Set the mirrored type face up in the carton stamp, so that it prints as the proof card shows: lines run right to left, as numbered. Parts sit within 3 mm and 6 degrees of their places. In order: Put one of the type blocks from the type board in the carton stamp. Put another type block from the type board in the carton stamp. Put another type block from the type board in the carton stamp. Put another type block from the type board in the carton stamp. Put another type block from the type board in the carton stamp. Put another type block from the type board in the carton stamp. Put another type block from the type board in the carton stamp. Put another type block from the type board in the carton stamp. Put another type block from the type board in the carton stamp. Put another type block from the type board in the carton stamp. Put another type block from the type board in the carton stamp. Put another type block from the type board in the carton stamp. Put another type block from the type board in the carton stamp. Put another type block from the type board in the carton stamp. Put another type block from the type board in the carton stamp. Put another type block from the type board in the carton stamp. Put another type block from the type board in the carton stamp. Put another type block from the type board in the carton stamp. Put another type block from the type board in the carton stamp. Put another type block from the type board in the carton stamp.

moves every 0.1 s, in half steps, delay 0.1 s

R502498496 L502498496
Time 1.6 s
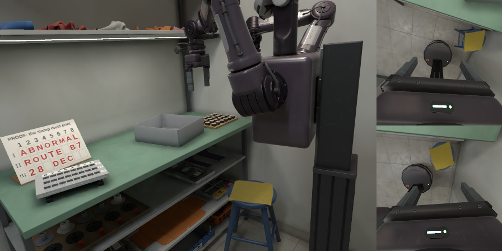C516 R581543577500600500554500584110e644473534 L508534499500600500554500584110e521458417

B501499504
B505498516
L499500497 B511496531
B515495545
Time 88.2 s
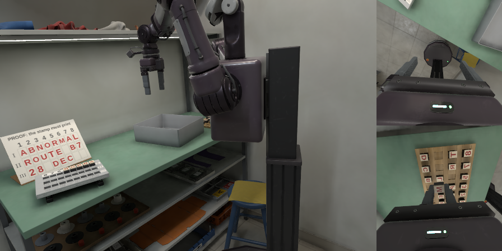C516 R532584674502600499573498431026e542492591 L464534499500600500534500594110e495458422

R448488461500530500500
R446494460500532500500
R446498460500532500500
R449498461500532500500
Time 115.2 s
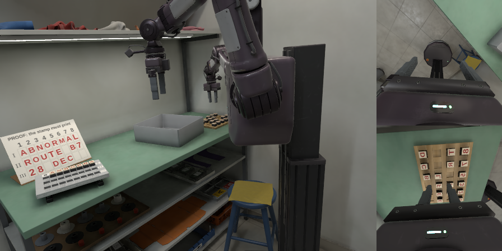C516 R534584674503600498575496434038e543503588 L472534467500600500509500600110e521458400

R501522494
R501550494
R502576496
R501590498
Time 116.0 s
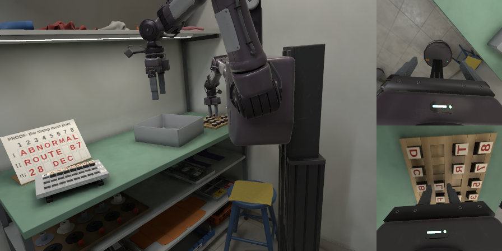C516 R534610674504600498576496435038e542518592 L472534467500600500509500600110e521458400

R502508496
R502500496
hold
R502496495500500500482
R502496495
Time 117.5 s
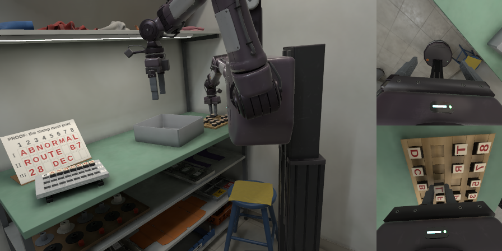C516 R533603673503600498575496434026e542511590 L472534467500600500509500600110e521458400

R482420481500510500500
R470430473500518500500
R458440467500524500500
R445458462500528500500
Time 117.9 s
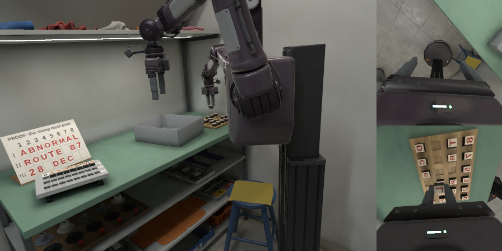C516 R527586669503600498567497426026e539498585 L472534467500600500509500600110e521458400

R435474455500532500500
R433488454498534499500
R433494454498534499500
R437498456499534502500
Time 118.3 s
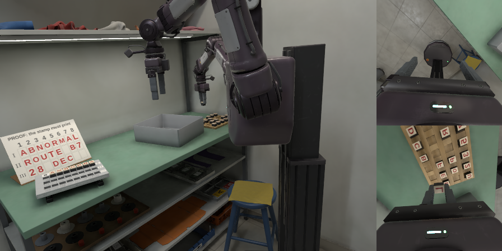C516 R513582660503600497547496412026e534491580 L472534467500600500509500600110e521458400

R444498459501530503500
R460496468500522500500
R476496480500514500500
R489498491
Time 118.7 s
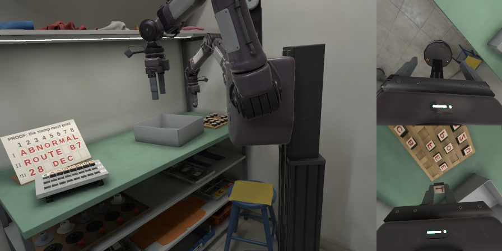C516 R501582652502600497528496404026e532489577 L472534467500600500509500600110e521458400

hold
hold
hold
hold
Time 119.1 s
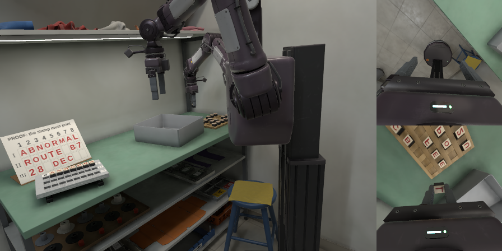C516 R501582652502600497527497404026e532489577 L472534467500600500509500600110e521458400

B502502506
B505505516
B509509527
B513513537
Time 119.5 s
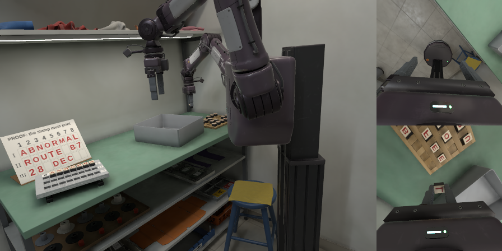C516 R490582647502600497531496405026e524489574 L470534462500600500505500600110e522458396

B516517547
B518519556
B520522563
B521524568
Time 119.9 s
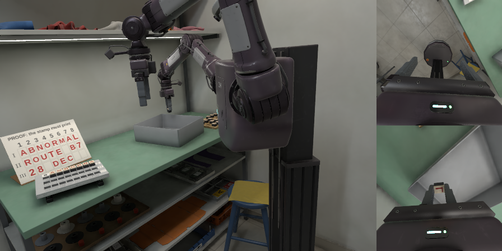C516 R451582624503600497547496412026e497488557 L462534437500600500488500599110e525458381

L505498498 B522525572
B523526576
B524527577
B524527576
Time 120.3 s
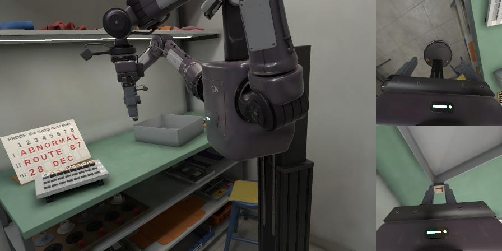C516 R405582582503600498566496425026e466488528 L459534403500600500465500594110e533458363

B523526573
B522524569
B520522564
B518520557
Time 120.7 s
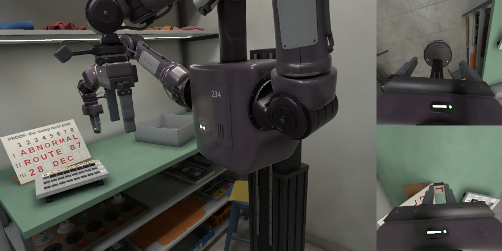C516 R372582533503600499581497441026e443489494 L464534370500600500446500584110e545458348

B515517549
B513513540
B509509529
B506506518
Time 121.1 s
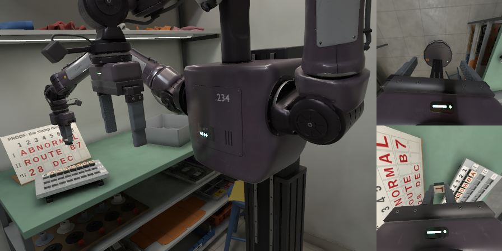C516 R359581502504600500588497452026e434489473 L470534352500600500435500576110e553458341

B503503508
hold
hold
R500498485500506500500
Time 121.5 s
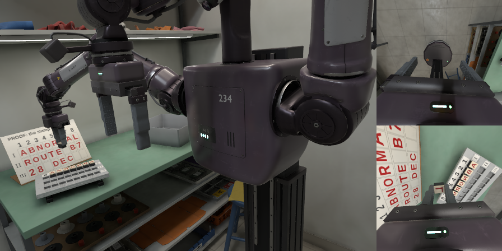C516 R357582499504600499588496452026e433489470 L471534351500600500434500575110e554458340

R498496466500514500500
R493496448500522500500
R491498434500528500500
R490504430500532500500
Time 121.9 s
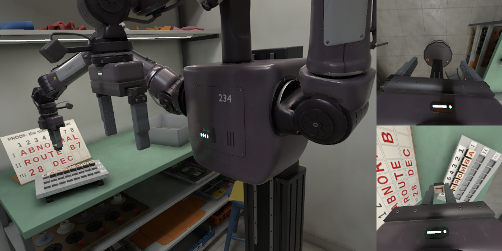C516 R355582489504600499580496440026e432488467 L471534350500600500434500575110e554458340

R491510428500534500500
R490520430500532500500
R491530434499528502500
R492540450499522502500
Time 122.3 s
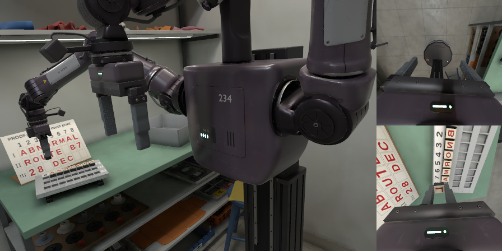C516 R353587473503600498563496422026e430490464 L471534351500600500434500575110e554458340

R495544467500516500500
R500538485500508500500
R502524495
R503508497499500502500
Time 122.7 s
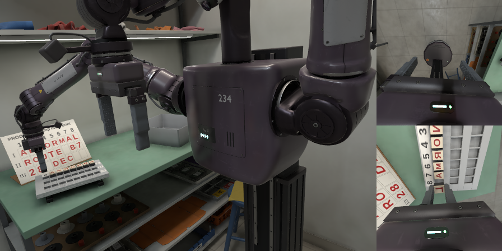C516 R351596468503600498557496418026e427494463 L471534351500600500434500575110e554458340

hold
hold
hold
hold
hold
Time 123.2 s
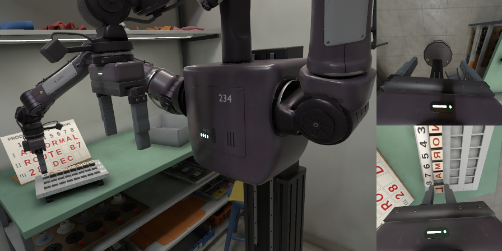C516 R351596468503600498557496418026e427494463 L471534351500600500434500575110e554458340

R503498499
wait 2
R504510500
R504524500
R504528500
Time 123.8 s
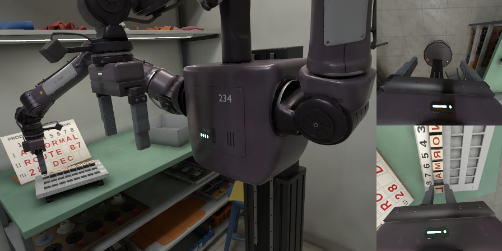C516 R352598468503600498557497418026e426496463 L471534351500600500434500575110e554458340

R504524500
R504518500
R505512498500500500512
hold
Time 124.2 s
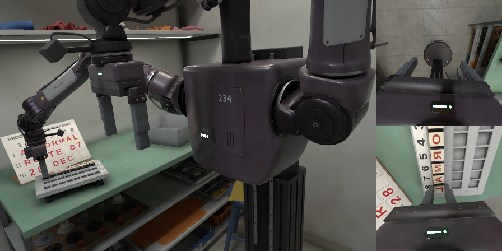C516 R352603468502600498556497418026e425498464 L471534351500600500434500575110e554458340

hold
hold
hold
R502498501
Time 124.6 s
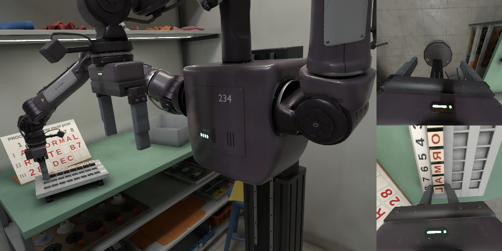C516 R352604468503600498556497418038e425498464 L471534351500600500434500575110e554458340

hold
hold
hold
R503486499
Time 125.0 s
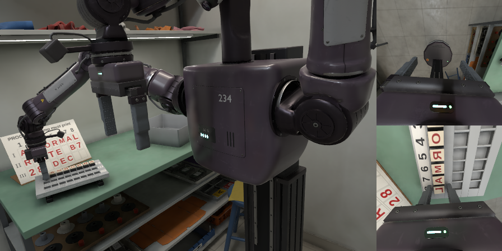C516 R352604468503600498557497418038e425498464 L471534351500600500434500575110e554458340

R504472500
R505458502
R505448509
R507444523
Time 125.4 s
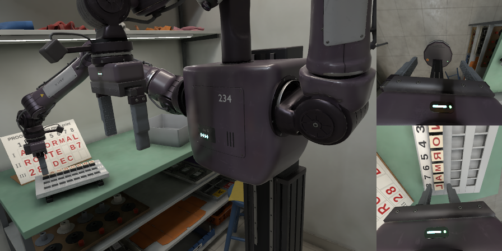C516 R352596469503600498557497418038e427494464 L471534351500600500434500575110e554458340

R511448538
R513456548
R514466557
R516476562
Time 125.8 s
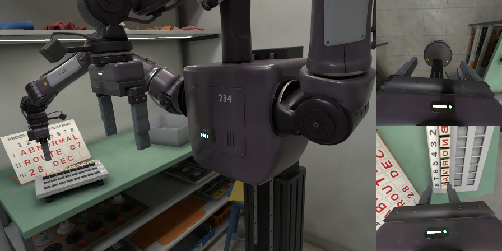C516 R354586479503600498557496418038e431489467 L471534351500600500434500575110e554458340

R515482564500498500500
R515488564500486500500
R517492565500472500500
R517494565500466500500
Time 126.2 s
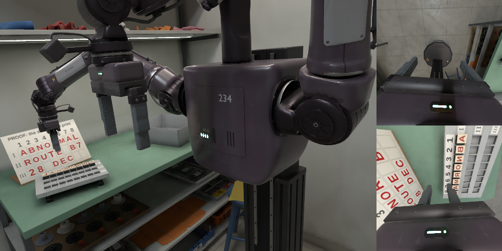C516 R357584494503600497565496424038e433489471 L471534351500600500434500575110e554458340

R517496565502466501500
R517498565502466501500
R516496567500464500500
R516498567500464500500
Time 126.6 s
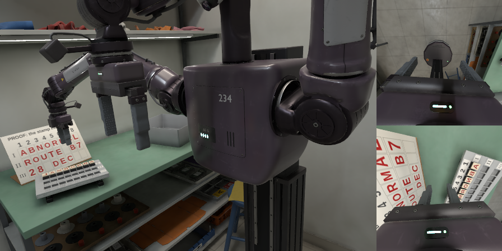C516 R359584509503600499583496445038e433492474 L471534351500600500434500575110e554458340

R517498565500466500500
R515498564500466500500
R517498565500466500500
R517498565502466501500
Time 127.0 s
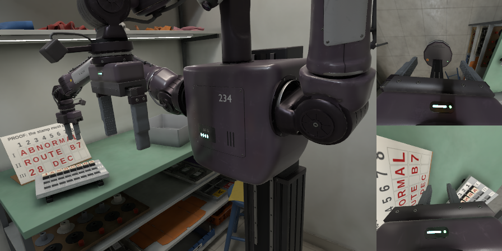C516 R362584524504600499595496469038e433496479 L471534351500600500434500575110e554458340

R515496564502466501500
R514498557500466500500
R514498546500466500500
R511498534499466502500
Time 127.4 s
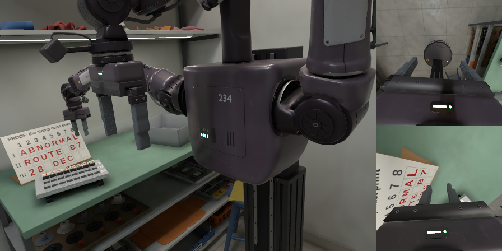C516 R364584537504600501600496496038e433502485 L471534351500600500434500575110e554458340

R508498521499468502500
R505498509502482501500
hold
R503496497500500500500
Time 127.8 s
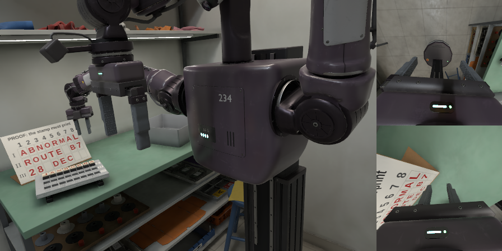C516 R365584539503600502599497511038e433504486 L471534351500600500434500575110e554458340

hold
R504498500
hold
B498499495
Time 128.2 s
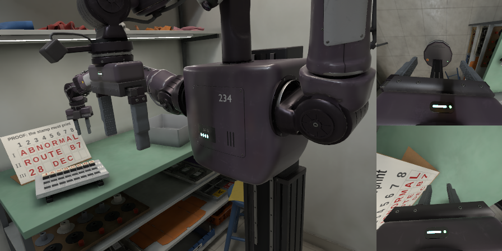C516 R365584539503600501599497511038e433504486 L471534351500600500434500575110e554458340

B494496485
B488493473
B484490463
B480487454
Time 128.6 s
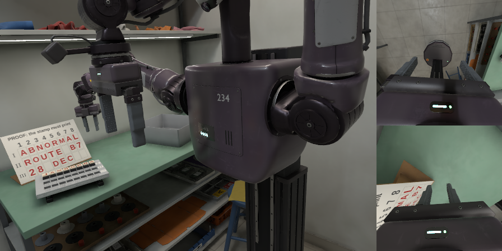C516 R377584557504600501600496503038e441505500 L468534361500600500440500580110e550458344

B476485445
B473484438
B470483433
B468482428
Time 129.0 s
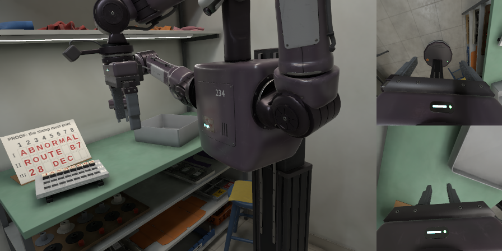C516 R411584599504600500599496484038e463504530 L464534389500600500456500590110e542458357

B467481425
B467481424
B467481424
B468482426
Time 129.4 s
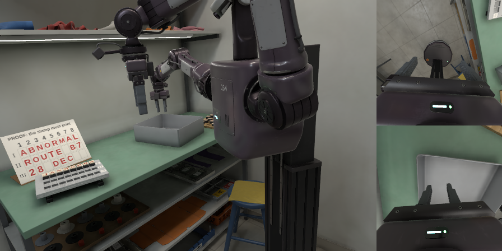C516 R465584640504600499592496462038e499504560 L467534424500600500479500598110e535458374

B470483430
B472484435
B474485442
B478486450
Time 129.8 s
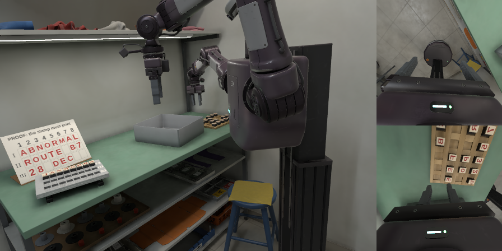C516 R518584664503600499582497444038e535504579 L476534452500600500499500600110e532458389

B482489458
B486492467
B491494479
B496497490
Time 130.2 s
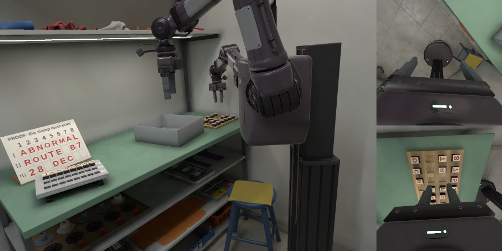C516 R547584673503600498576497435038e555504586 L483534466500600500509500600110e532458398

hold
hold
hold
hold
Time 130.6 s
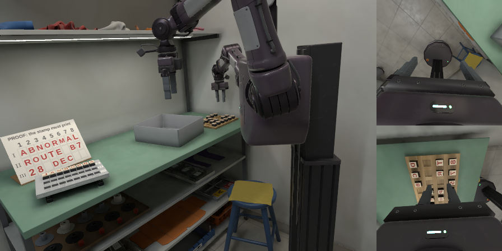C516 R547583672503600499576497435038e556504586 L482534466500600500510500600110e532458398

hold
hold
hold
hold
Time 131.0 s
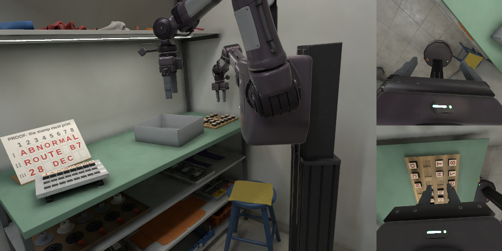C516 R548584673503600498576497435038e556504586 L483534466500600500510500600110e532458398

R508520497
R514548498
R514576498
R507590499
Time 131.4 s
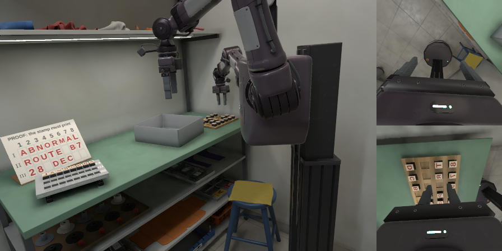C516 R550594673503600498576496435038e556510588 L483534466500600500510500600110e532458398

R503584497
R502568496
R502544495
R504524495
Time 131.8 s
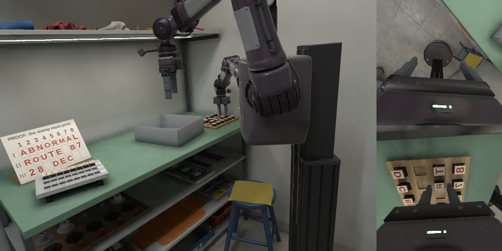C516 R550610673504600498576496435038e556520590 L483534466500600500510500600110e532458398

R502508496
hold
hold
R501496494500500500482
hold
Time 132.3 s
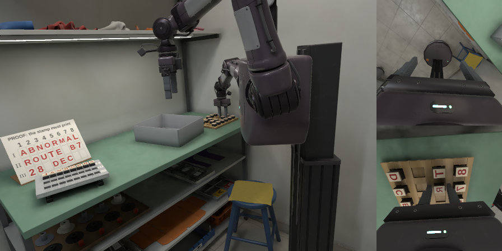C516 R550612673503600498576497435038e556522591 L483534466500600500510500600110e532458398

hold
hold
hold
hold
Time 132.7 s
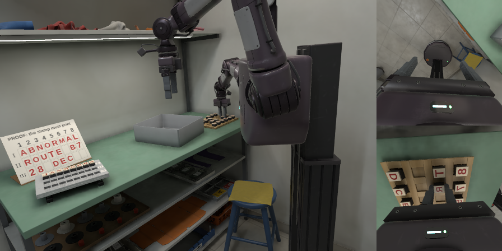C516 R550612673503600498576496435026e556521590 L483534466500600500510500600110e532458398

hold
R502486495500500500493
R502472495500500500504
R501454494
R499440493
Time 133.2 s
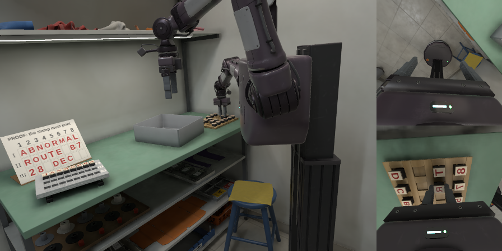C516 R550608673503600498576496435026e556517590 L483534466500600500510500600110e532458398

R495432491
R491430487
R482432483
R475438478
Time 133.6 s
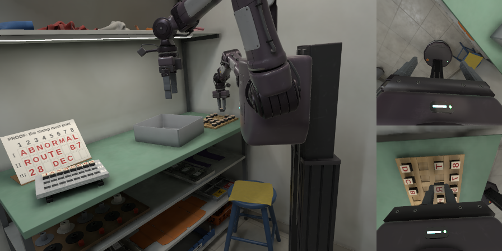C516 R548594672503600498576497435026e555506587 L483534466500600500510500600110e532458398

R464448473500500500500
R455458468500502500500
R449470463500514500500
R445482462500526500500
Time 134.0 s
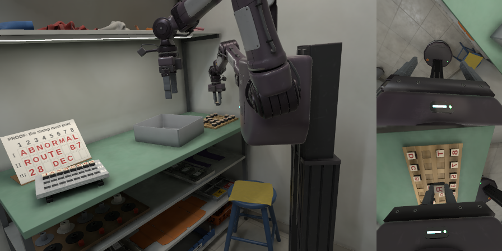C516 R539583666503600499574496433026e550496582 L483534466500600500510500600110e532458398

R443490461500530500500
R443494461500530500500
R441496460499530502500
R443498461499530502500
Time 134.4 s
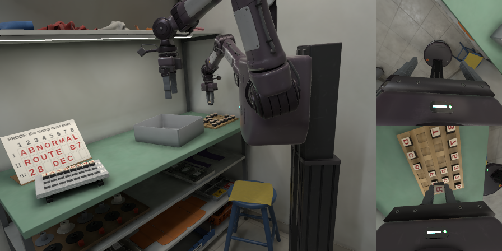C516 R525582657503600498557496418026e545490577 L483534466500600500510500600110e532458398

R450498464500530500500
R459496470500530500500
R471496478500532500500
R482498485500530500500
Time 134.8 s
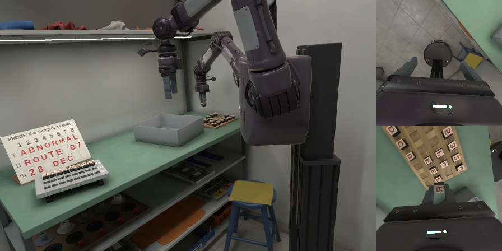C516 R515582650502600497536496407026e542488574 L483534466500600500510500600110e532458398

R493498492502516501500
R500498496502504501500
hold
hold
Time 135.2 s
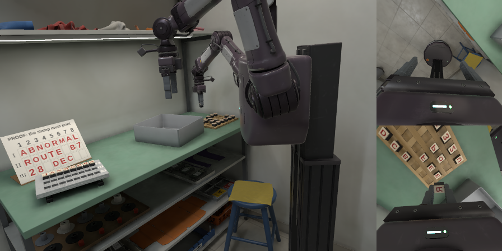C516 R513582649502600497526497403026e542487574 L483534466500600500510500600110e532458398

hold
hold
R503498499
R505498498
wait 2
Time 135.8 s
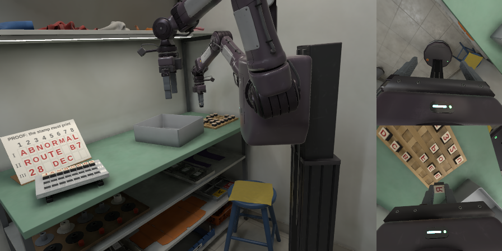C516 R513582649502600497526497403026e542487574 L483534466500600500510500600110e532458398

hold
R501496498 B500501502
B500502510
B500504521
B499507532
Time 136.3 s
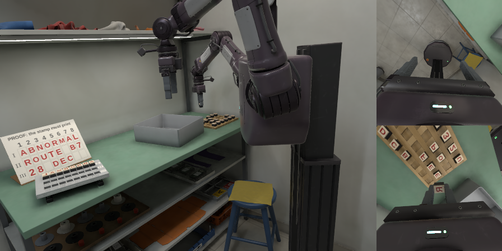C516 R509582648502600497528497404026e539487572 L483534464500600500508500600110e534458396

B499509541
B499511550
B499513558
B499514565
